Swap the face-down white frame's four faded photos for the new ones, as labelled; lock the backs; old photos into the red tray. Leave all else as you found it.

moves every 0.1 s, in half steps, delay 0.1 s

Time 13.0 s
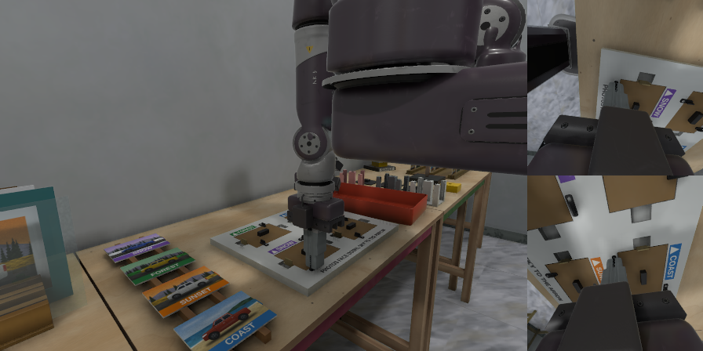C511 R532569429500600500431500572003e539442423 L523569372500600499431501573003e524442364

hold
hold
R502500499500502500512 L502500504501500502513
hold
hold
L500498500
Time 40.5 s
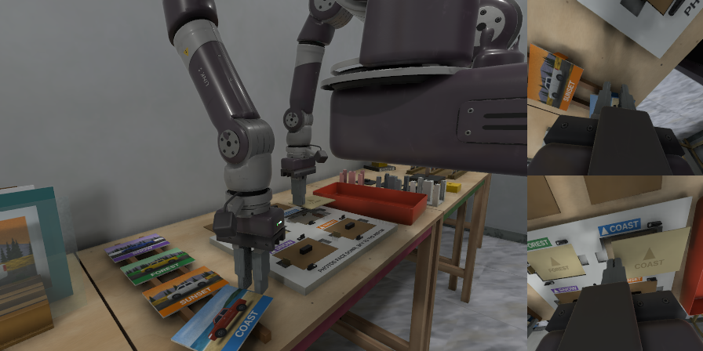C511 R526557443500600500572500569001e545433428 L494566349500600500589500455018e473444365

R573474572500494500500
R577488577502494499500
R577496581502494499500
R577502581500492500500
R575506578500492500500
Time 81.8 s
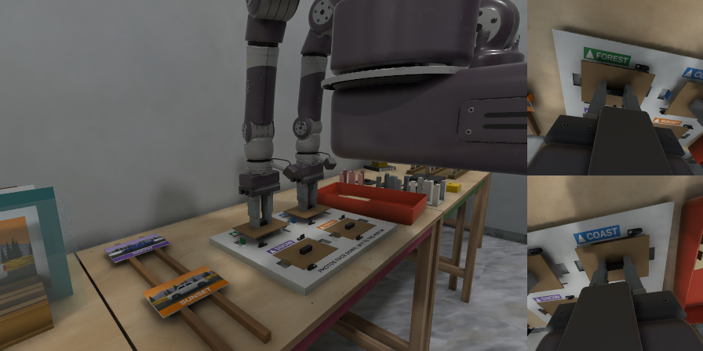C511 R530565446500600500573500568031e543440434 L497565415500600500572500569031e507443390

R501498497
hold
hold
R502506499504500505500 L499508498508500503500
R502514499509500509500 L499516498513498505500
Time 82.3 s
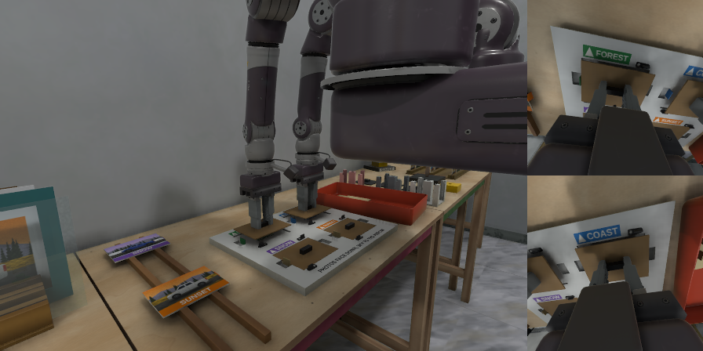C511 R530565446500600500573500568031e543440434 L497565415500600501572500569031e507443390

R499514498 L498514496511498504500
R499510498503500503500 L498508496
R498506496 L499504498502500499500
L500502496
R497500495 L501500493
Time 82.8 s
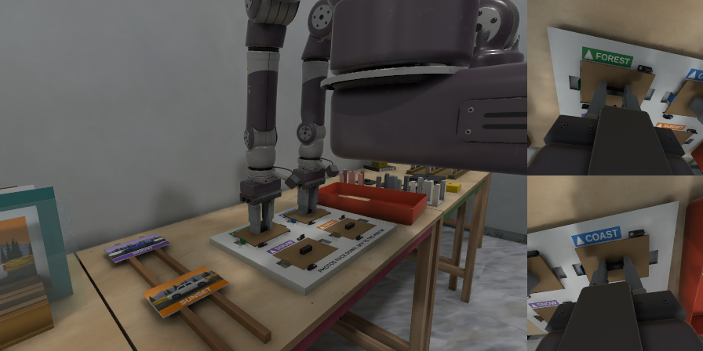C511 R530568446496600504573501568031e543442434 L497568415498600507572497569031e506445390

R497500493 L502500490
R500500491 L501502493496500500500
R506500493 L501504497492500497500
R503500497498500496500 L500504500492500497500
R502502499495500494500 L500502500495500498500
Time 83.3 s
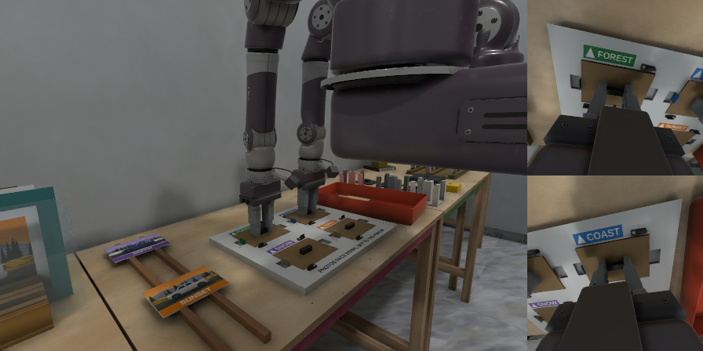C511 R530569445496600504573501568031e543443433 L497569413499600503572499570031e506446391

R502502499496500495500
R500502500497500497500
hold
hold
R501498497
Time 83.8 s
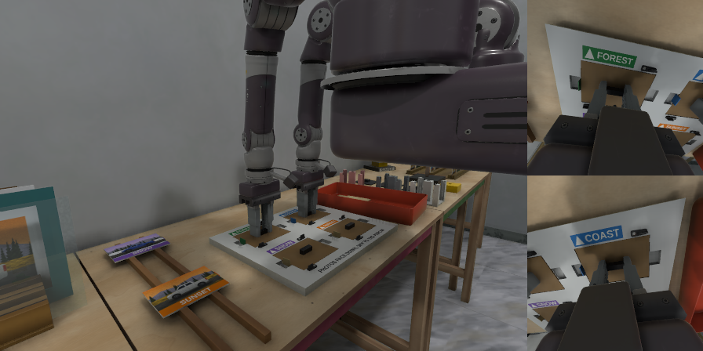C511 R530570445499600500573500568031e543444434 L497570414500600501572500570031e506446391

hold
R501498497500500500517 L502500499500500500517
hold
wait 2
R502496499 L499496498
R502486499499500498500 L499484498
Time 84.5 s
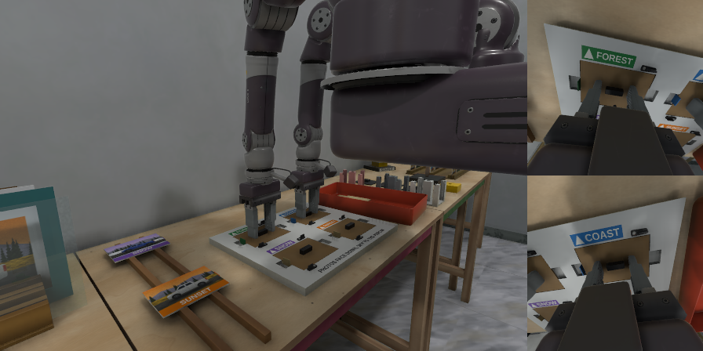C511 R530570445499600500573500568048e543444434 L497570414500600501572500570048e506446391

R503474497 L503474497498502501500
R510474489 L510474489
R520482477 L520482477
R540488457 L540488457
R558490438 L558490438
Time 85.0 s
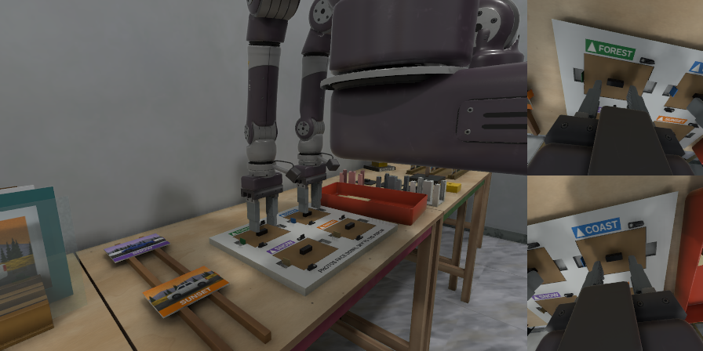C511 R533565442500600500573500568048e544438432 L500565410499600500572500569048e509440389

R571494425 L571494425
R575498424 L574500422
R566502432 L564504429
R551506448 L548508443
R531508466 L530508464
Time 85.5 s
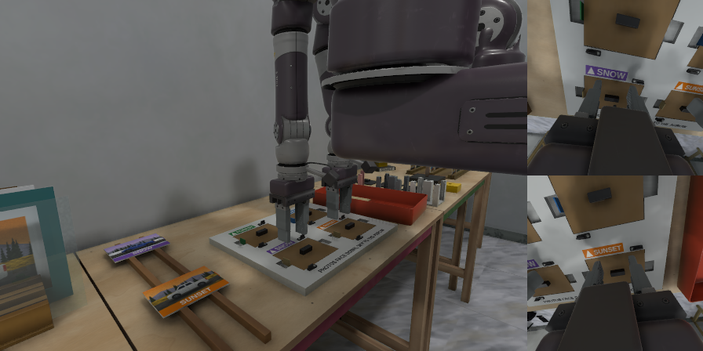C511 R551565424500600500573500568048e544438428 L517565392499600500572500569048e520438388

R516504482 L517504484
R506502493 L506502493
hold
hold
Re489500505 Le495500522
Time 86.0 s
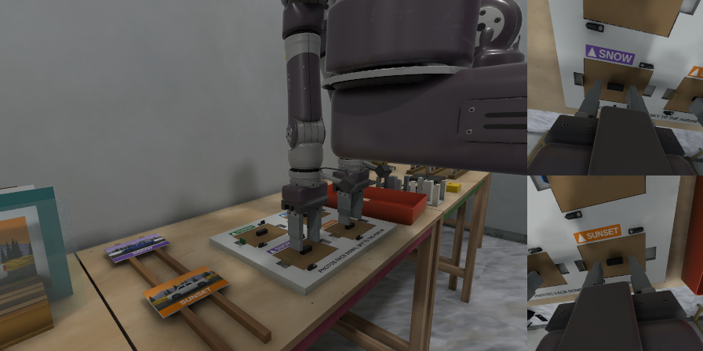C511 R554566420500600500573500568048e543440427 L520566389500600500572500569048e521439389

hold
hold
hold
R501502497 L502500499
R501506497500498500500 L503506501
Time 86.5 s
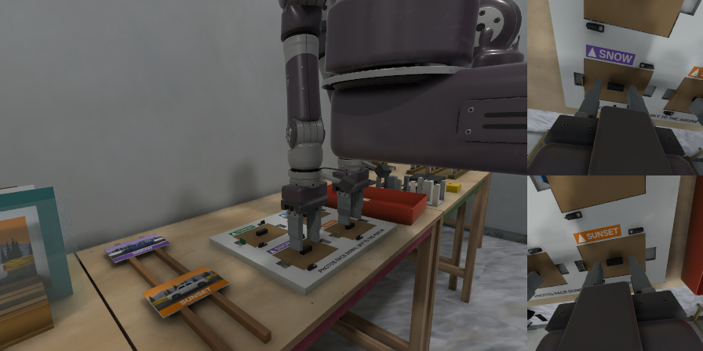C511 R554566420500600500573500568048e543440428 L520566389500600500572500569048e521439391

R501512497 L503512501
R501516497 L502514499
R499514498 L501512497
R499508498 L502506499
R501502497
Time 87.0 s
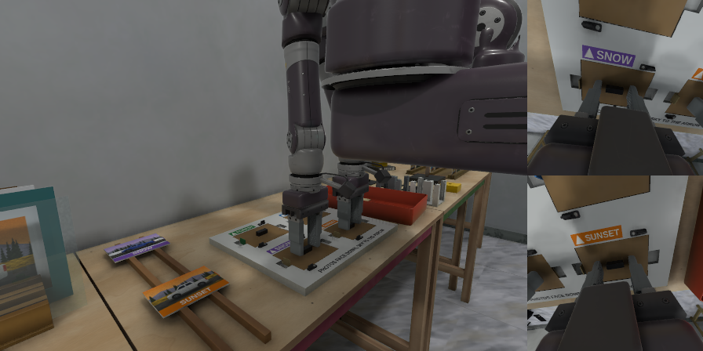C511 R554570420500600500572500569048e542444428 L521569389500600500572500569048e521442392

L501500497
hold
hold
R499498498502500499475 L499498498502500499475
hold
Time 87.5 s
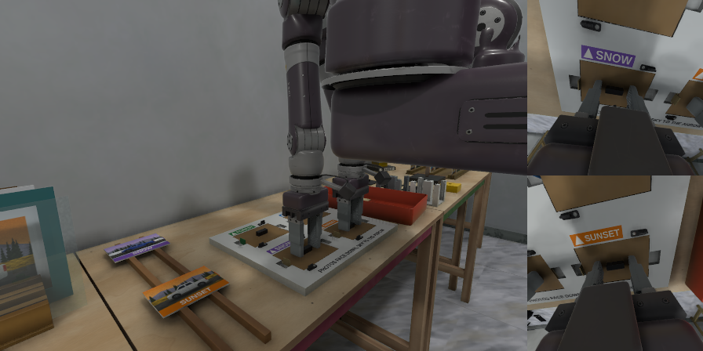C511 R554570420500600500572500569038e542444428 L521570389500600500573500569047e521442392

R501498497 L501498497500500500500
hold
hold
hold
R500494500 L500496500
R502490499 L502490499
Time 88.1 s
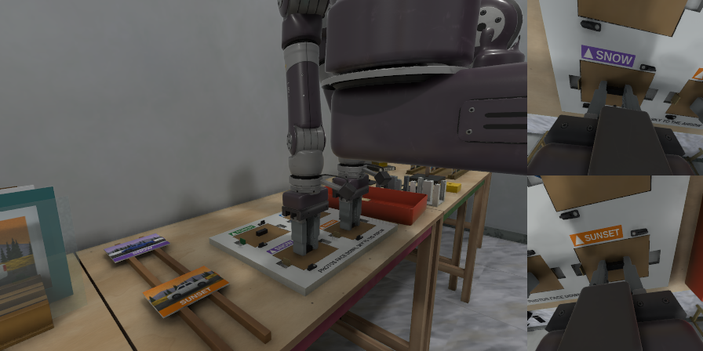C511 R554570420500600500572499569031e542444428 L521569389500600500573500569031e521442392

R502482499 L502482499
R502476499 L501476502
R494478507 L494476507
R482482519 L484482518
R461486540 L463486539
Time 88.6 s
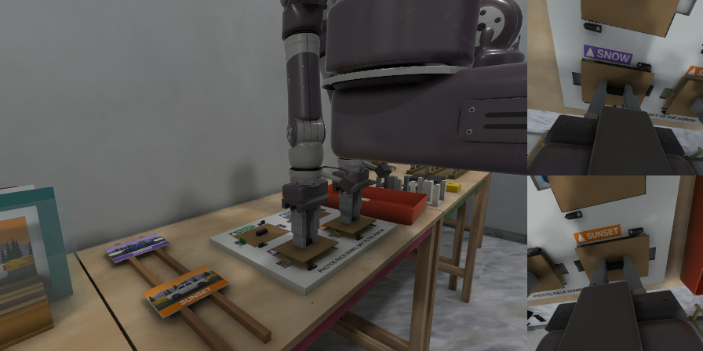C511 R553565421500600500572500569031e543438428 L520565390500600500573500569031e520437391

R443488559 L443490559
R430494572 L430494574
R423500577 L426498578
R421502578 L422500580
R420500579 L422500580
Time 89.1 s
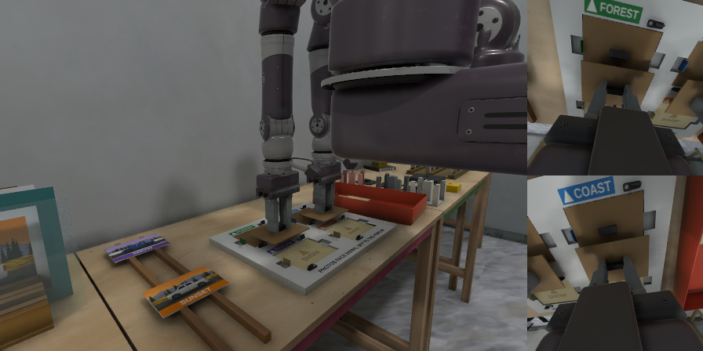C511 R536564439500600499572500569031e544437432 L503563408500600500572500569031e508439390

R420500581 L422500580
R421500578501500502500 L422500580
R423502577 L422502580
R427504575 L427506575
R437516564 L439518563
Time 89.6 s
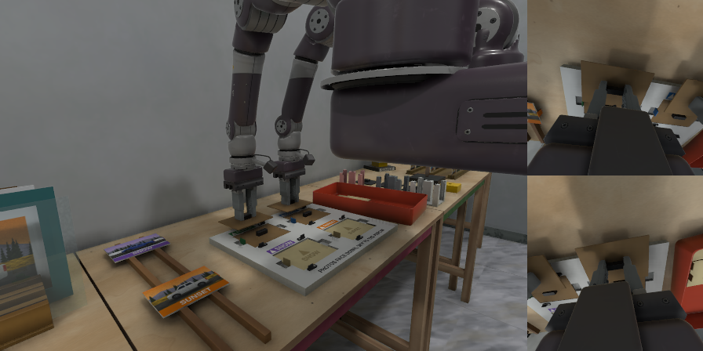C511 R515564461501600500572500569031e541448437 L482564430500600500573500569031e499453392

R453528546 L455528547
R472534526 L473534528
R487534510 L488534512
R496522502 L499524503
R501510497 L502510499
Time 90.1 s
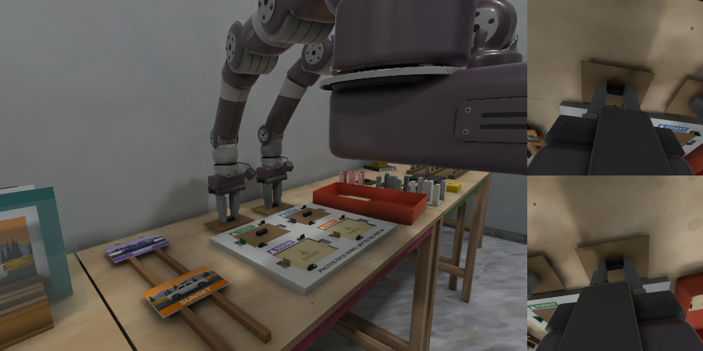C511 R506572471501600500572500569031e540462439 L473572439500600500573500569031e497468392

L502502499
hold
R501502497
hold
R502498499
hold
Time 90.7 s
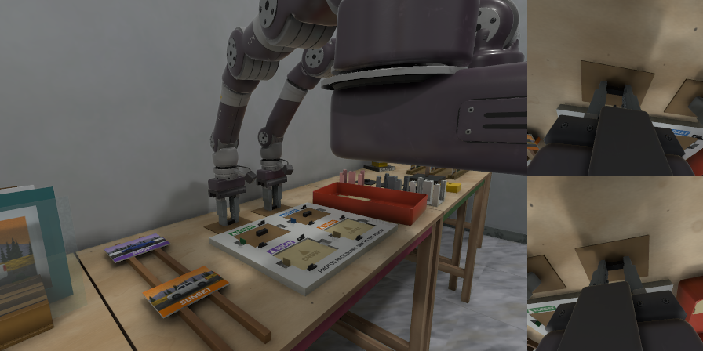C511 R506572471500600500572500569031e540463439 L473572439500600500573500569031e497469392

hold
hold
R499498498500500500510 L503502497500500500510
R499498498500500500509 L503502497500500500509
hold
hold
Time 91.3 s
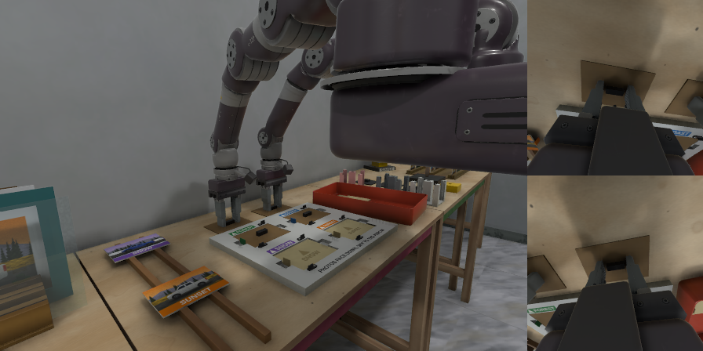C511 R506573471500600500572500569040e540463439 L473573439500600500573500569041e497469392

L501496497
R503486497 L501484497500504500500
R503474497 L501470497500510500500
R504470494 L501456497500522500500
R510474489 L503450497500534500500
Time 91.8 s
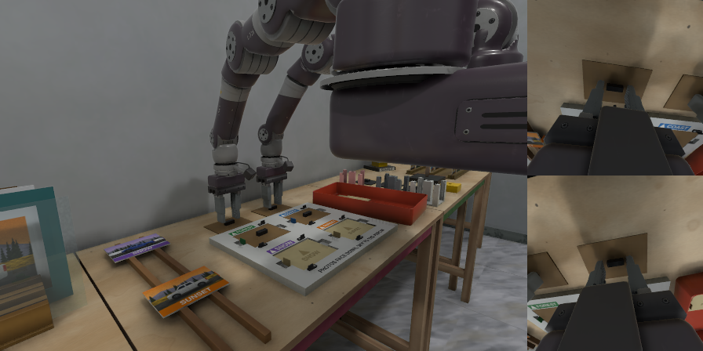C511 R506569470500600500572500569040e540458439 L473567439500600500578500562040e497463392

R521474473 L501464497500556500500
R532472455 L501484497500576500500
R541478435 L503492488499570498500
R549490420 L504490474500552500500
R554496411 L506490442500542500500
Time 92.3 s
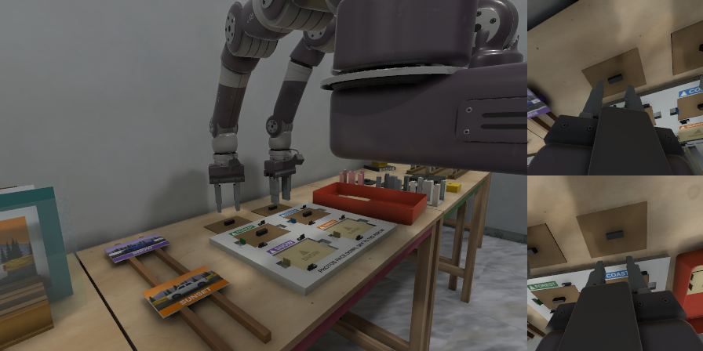C511 R515564457500600501572500569040e541445434 L473562437500600500599500512040e496456392

R555498409 L509492410500540500500
R555500409 L511494394500538500500
R553500410 L510498392500538500500
R554500411 L509502390497538499500
R554500411 L511504389497538499500
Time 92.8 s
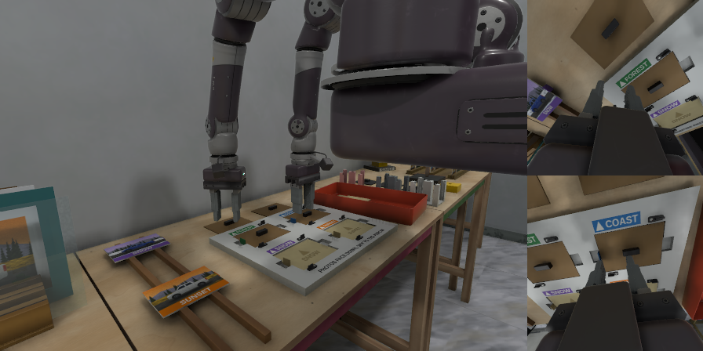C511 R529564433500600501572500569040e539437425 L475562411500600501597500475040e492441384

R554502411 L512504391500540500500
R555502413 L513504393500540500500
R547502426 L511508394497538499500
R538504439 L511512394497538499500
R523506463 L510512407500538500500
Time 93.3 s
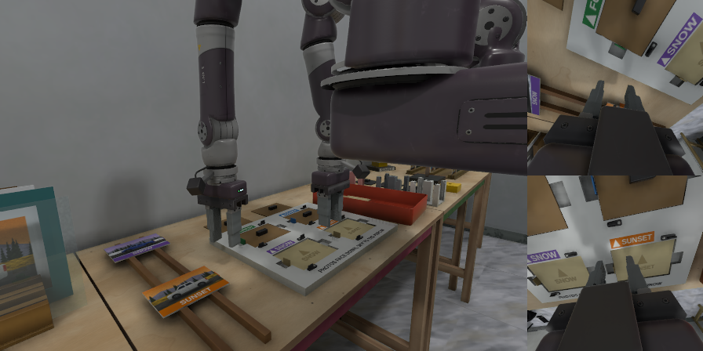C511 R541565412500600501572499569040e535438413 L478564382500600500581500442040e485437374

R512506483 L509508428500538500500
R505504496 L505504458498526501500
L502500486498510501500
L502498499
hold
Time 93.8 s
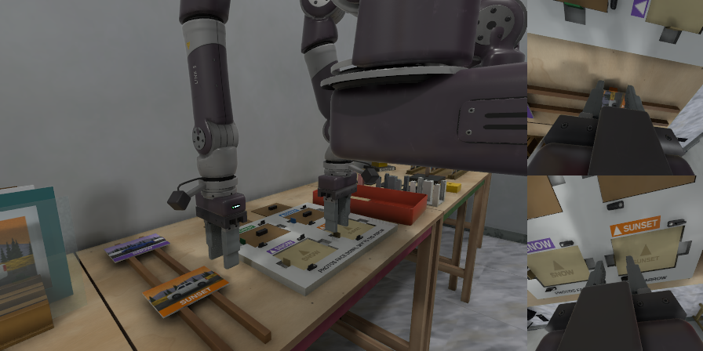C511 R543566410500600500572500569040e535439412 L479565371500600500569500427040e483438368

hold
hold
hold
L503500501
hold
hold
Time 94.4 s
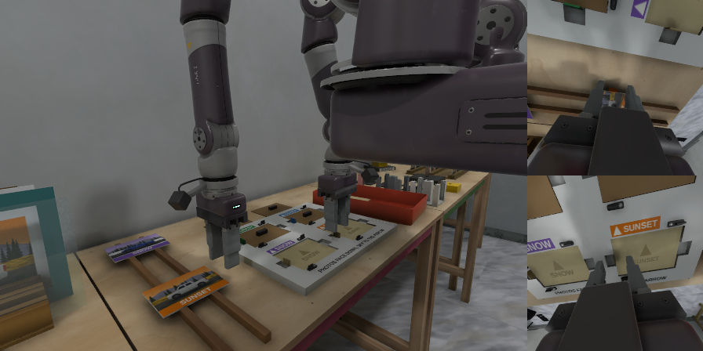C511 R542566410500600500572500569040e535439412 L479566372500600500569500428040e483438369

hold
R504502498500502500475 L502502499500500500494
R504508498 L502508499
R502514499 L500516500
R502516499 L500522500
R502514499 L501522497
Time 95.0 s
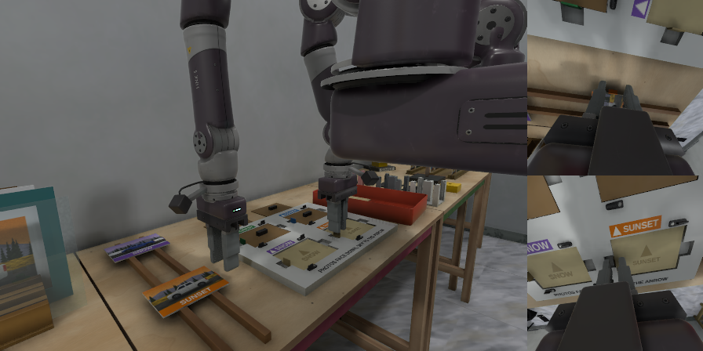C511 R543568409500600500573500568015e534442412 L479568372500600500569500428034e482442369

R501508497 L501516497
R501504497 L499506498
L497500497
L497498495
L497498495
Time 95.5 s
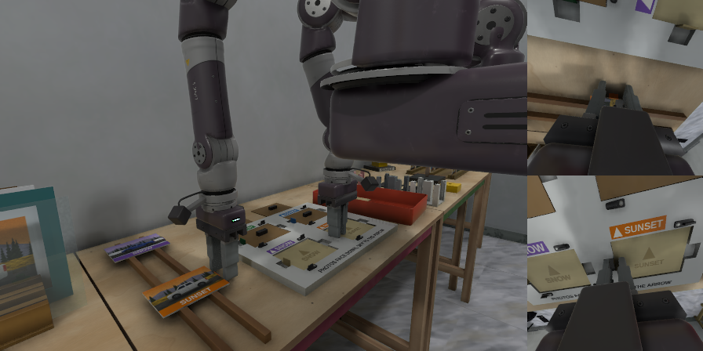C511 R543570409500600500573500568015e533444412 L478572371500600500569500428034e481444369

hold
hold
hold
R503498501500500500485 L502498499500500500476
hold
hold
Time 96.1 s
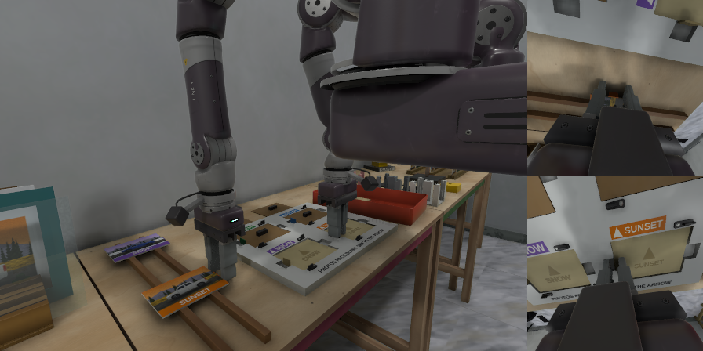C511 R543570409500600500573500568001e533443412 L478571370500600500569500428019e480444369

hold
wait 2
R502494499 L502492499
R502486499 L502484499
R502474499 L502474499
R503466501 L502468499
